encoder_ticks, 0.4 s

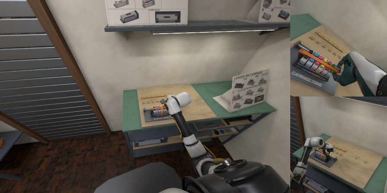R joints 9 22 114 9 -83 19, 476 -351 102, 5 -4 -100, 97 -23 6, 12, tips 15 28 124, 16 66 125, 7 45 64, -10 42 58, -22 40 54. Torso joints 398. Base. Camera 75 -30 665, 69 -22 -69, -31 -95 0
2146,2301,3343,2154,1108,2268,12,15,28,124,16,66,125,7,45,64,-10,42,58,-22,40,54,398,0,0,2048

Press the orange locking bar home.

2146,2301,3343,2154,1108,2268,14,15,25,124,15,68,126,7,43,72,-10,40,65,-21,40,59,398,0,0,2048
